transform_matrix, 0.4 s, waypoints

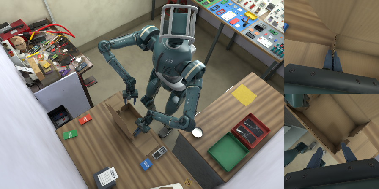R 378 -33 118, 22 19 -96, 84 -54 8, 55. L 492 162 47, 72 -3 -69, -5 -100 0, 2. Base. Camera 827 578 1503, -35 -38 -86, -75 66 2
right matrix: 0.503 0.837 0.217 0.378 0.819 -0.541 0.189 -0.033 0.276 0.083 -0.958 0.118; gripper: 0.055
left matrix: 0.691 -0.050 0.721 0.492 -0.037 -0.999 -0.034 0.162 0.722 -0.004 -0.692 0.047; gripper: 0.002
base: 0.000 0.000 0.000

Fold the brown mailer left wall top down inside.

right matrix: 0.693 0.636 0.340 0.382 0.620 -0.766 0.170 -0.041 0.368 0.093 -0.925 0.115; gripper: 0.062
left matrix: 0.701 -0.058 0.710 0.490 -0.041 -0.998 -0.040 0.160 0.712 -0.001 -0.703 0.042; gripper: 0.004
